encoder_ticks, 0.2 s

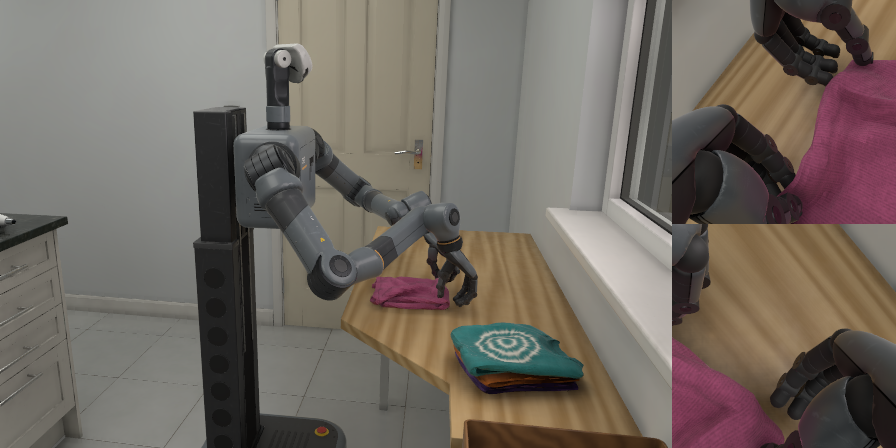R joints 31 31 -43 108 33 -93 44, 524 -81 40, -33 -7 -94, 93 18 -33, 30, tips 17 23 123, 26 70 125, 6 71 125, -15 70 121. L joints 29 48 -54 121 30 -65 41, 504 59 37, -4 1 -100, -86 51 4, 1, tips 19 -42 121, 25 -60 125, 6 -60 124, -13 -53 121. Torso joints 639. Base. Camera 420 -1523 614, -13 96 -26, 99 14 0
2400,2400,1564,3280,2420,991,2551,30,17,23,123,26,70,125,6,71,125,-15,70,121,2383,2591,1428,3425,2386,1310,2510,1,19,-42,121,25,-60,125,6,-60,124,-13,-53,121,639,0,0,2048

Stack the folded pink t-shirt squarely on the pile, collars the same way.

2395,2396,1560,3274,2409,995,2565,30,17,24,123,26,70,125,6,70,125,-15,70,121,2383,2592,1428,3425,2386,1311,2509,0,22,-72,104,23,-37,114,6,-47,119,-13,-53,121,639,0,0,2048
